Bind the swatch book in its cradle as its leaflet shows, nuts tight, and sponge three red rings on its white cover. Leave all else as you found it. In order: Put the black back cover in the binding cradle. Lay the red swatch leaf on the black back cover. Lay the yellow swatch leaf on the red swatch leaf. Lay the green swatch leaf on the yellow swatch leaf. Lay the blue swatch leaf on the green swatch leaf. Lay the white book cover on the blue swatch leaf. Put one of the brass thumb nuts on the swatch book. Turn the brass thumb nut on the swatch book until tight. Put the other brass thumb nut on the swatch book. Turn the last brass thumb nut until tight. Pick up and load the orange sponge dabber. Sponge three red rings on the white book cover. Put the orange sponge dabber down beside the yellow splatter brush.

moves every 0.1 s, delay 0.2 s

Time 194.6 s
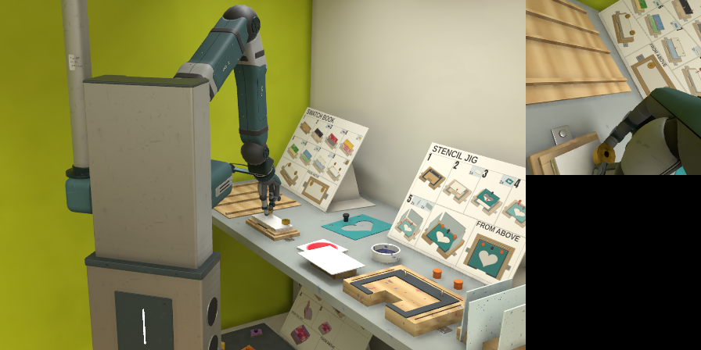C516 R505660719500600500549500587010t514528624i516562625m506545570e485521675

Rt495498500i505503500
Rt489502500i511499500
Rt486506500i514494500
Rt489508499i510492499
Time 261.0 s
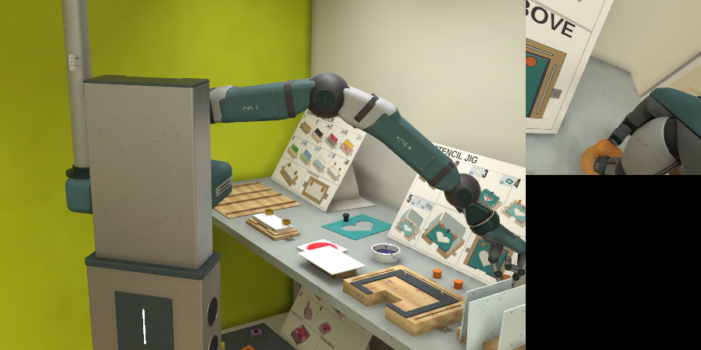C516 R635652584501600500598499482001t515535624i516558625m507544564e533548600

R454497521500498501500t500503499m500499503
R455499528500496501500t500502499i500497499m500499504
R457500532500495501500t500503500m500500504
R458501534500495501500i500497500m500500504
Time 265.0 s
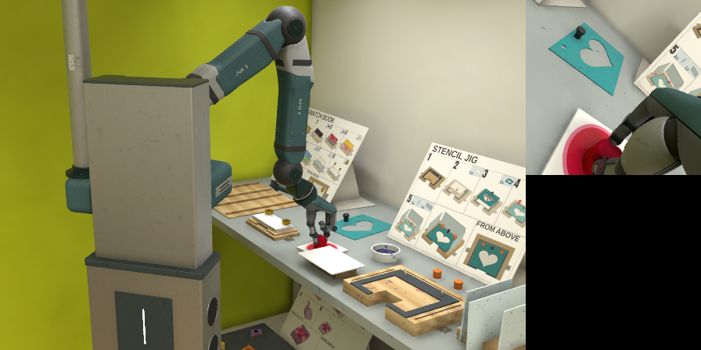C516 R540662664500600500589500546004t515532625i515560626m506543573e513521646

R498469504500499500500
R497468511500497500500
R494479527500493500500
R490491543500488500500
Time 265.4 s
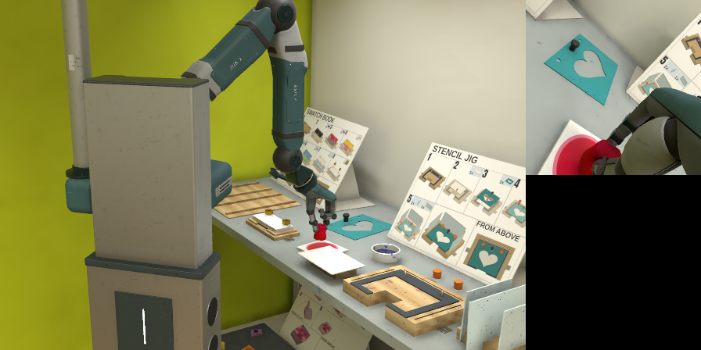C516 R539650666500600500588500547004t515532625i515560627m506543573e504510643

R488496550500487500500
R485496551500487500500
R478497548500487501500
R471498545500487501500
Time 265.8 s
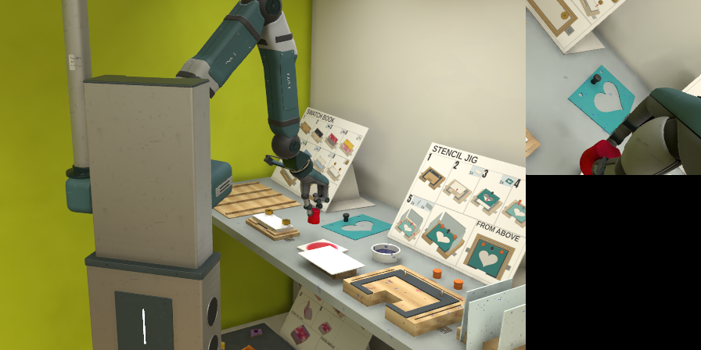C516 R534647685501600500578500563004t515532625i515560627m506543573e497509651

R463498539501487500500
R456499532501487500500
R452500526501487500500
R453500521500487500500
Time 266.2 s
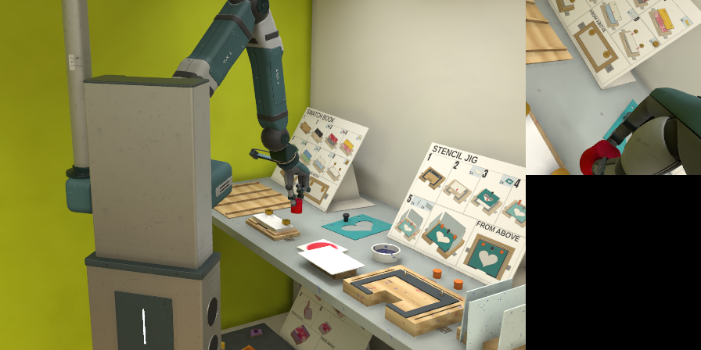C516 R520646702500600500564500577004t515532625i515560627m506543573e489508659

R461500516500490501500
R470500512501493501500
R483500507
hold
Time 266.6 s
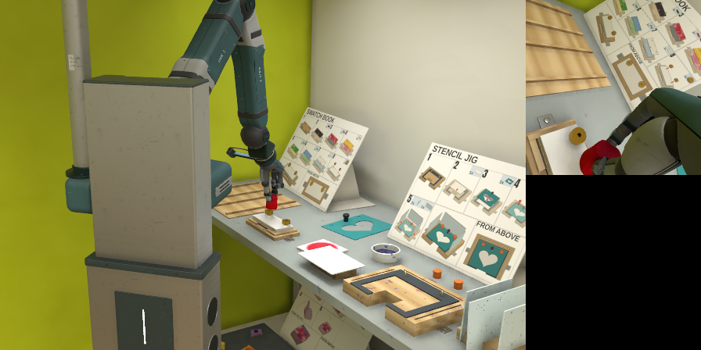C516 R504646709500600500551500586004t515532625i515560627m506543573e481508664

hold
R499500500500499500500
hold
hold
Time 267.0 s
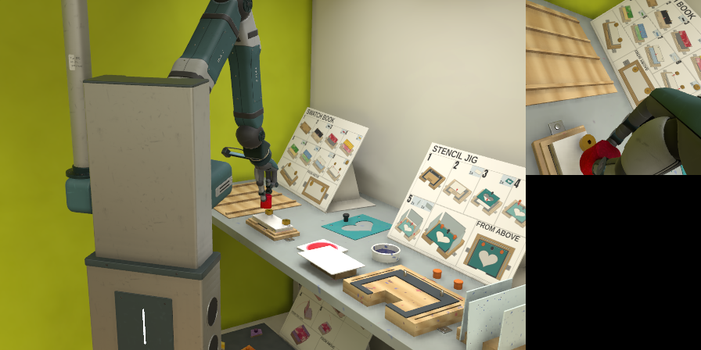C516 R503646710500600500550500587004t515532625i515560626m506543573e481508664

R497509504500499501500
R495518507
R496520506
R498517502500499500500
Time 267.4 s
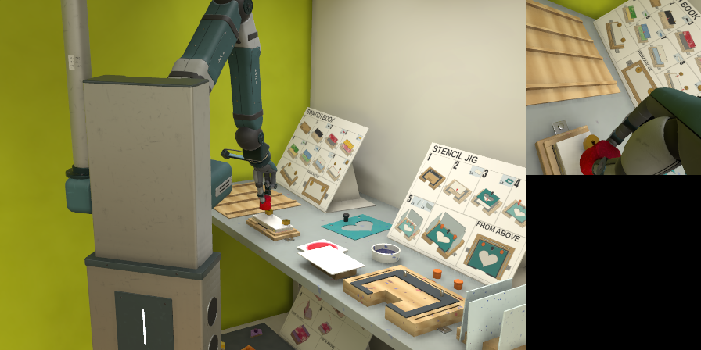C516 R501650711500600500549500587004t515532625i515560627m506543573e481511668

R499513500
R500510500
R500506500
R500501500
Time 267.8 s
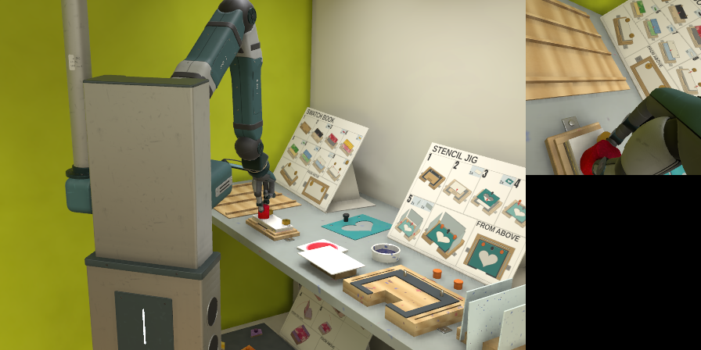C516 R501656712500600500548500587004t515532625i515560626m506543573e483516672

R501490499
R504481497500501500500
R514484489500505500500
R522494482500508500500
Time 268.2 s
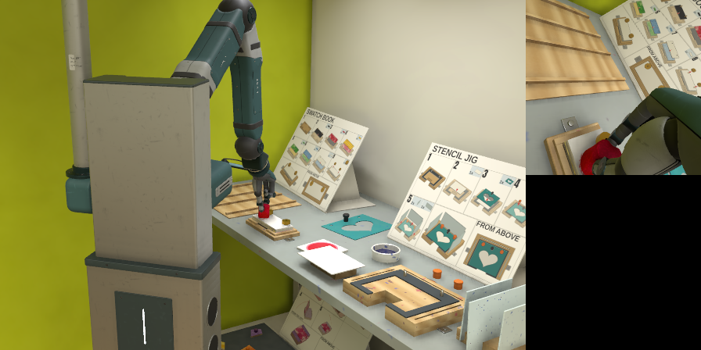C516 R502652711500600500549500587004t515532625i515560626m506543573e482513669

R518506486500506500500
R508514494
R503514499
R501511499
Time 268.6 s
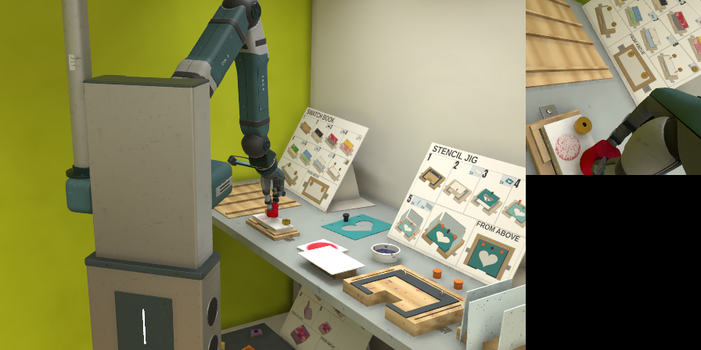C516 R508653706500600500556500583004t515532625i515560626m506543573e487514668

R501506499
hold
hold
hold
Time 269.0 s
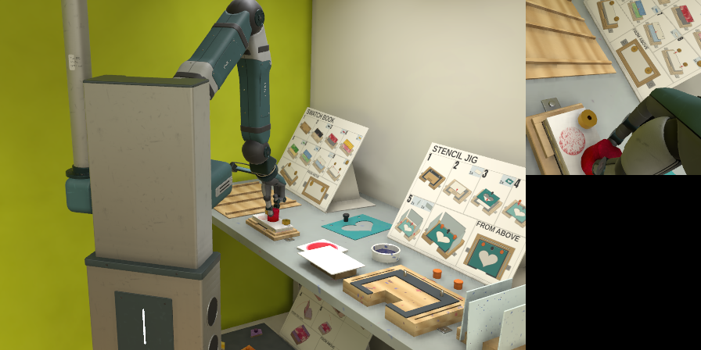C516 R508656706500600500556500583004t515532625i515560626m506543573e488516669

R500489500
R503478499500501500500
R517478493500505500500
R533486485500509500500
